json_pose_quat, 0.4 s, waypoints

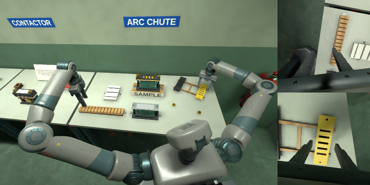R 622 -454 54, 0 0 -100, -66 -75 0, 76. L 498 482 278, 0 0 -100, 100 0 0, 60. Base. Camera -109 203 923, 68 -8 -73, -18 -98 -6
{"right": {"position": [0.622, -0.454, 0.054], "rotation": [0.001, 0.935, -0.355, 0.001], "gripper": 0.076}, "left": {"position": [0.498, 0.482, 0.278], "rotation": [0.001, -0.708, -0.706, 0.000], "gripper": 0.060}, "base": [0.000, 0.000, 0.000]}

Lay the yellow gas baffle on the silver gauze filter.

{"right": {"position": [0.621, -0.452, 0.024]}, "left": {"position": [0.498, 0.481, 0.278]}}
